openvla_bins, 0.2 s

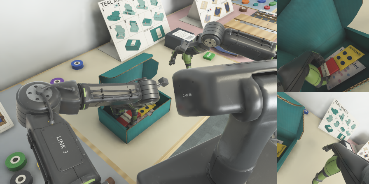R 173 -93 964, -1 76 65, -52 -56 65, 96, tips 15 -12 123, 24 105 124, 7 106 125, -10 40 66, -21 39 60. L -44 91 881, -3 75 66, 70 48 -52, 45, tips 15 -15 124, 23 -75 126, 7 -75 125, -10 -43 56, -22 -42 51. Base. Camera 669, 2 -76 -65

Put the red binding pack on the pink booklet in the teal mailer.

128 128 128 128 128 128 255 128 128 128 128 128 128 128 128 128 128 128 128 128 128 128 127 129 128 128 128 128 102 126 141 130 129 122 129 128 123 130 128 128 128 128 128 128 128 128 128
